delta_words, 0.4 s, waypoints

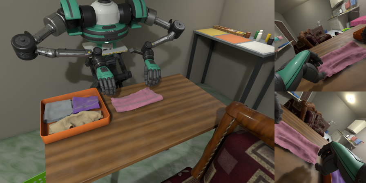R -130 489 710, 14 94 -30, 41 -34 -85, 27, tips 15 26 124, 21 68 125, 4 68 125, -13 68 122, -27 70 110. L 65 487 794, -11 92 -39, -41 31 86, 26, tips 15 -26 125, 21 -68 125, 4 -68 126, -13 -68 122, -27 -70 109. Base. Camera 541, 0 56 83, 100 -1 0

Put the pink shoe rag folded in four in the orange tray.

R right 4 up 27 away 1 tipaway 7 ccw 5 tipleft 4 open 2t500499500i500501500m500501500r500501500l500502500 L right 14 up 33 away 14 tipaway 8 ccw 1 tipleft 4 open 4t500502500i500498500m500498500r500499500l500498500 B500500500
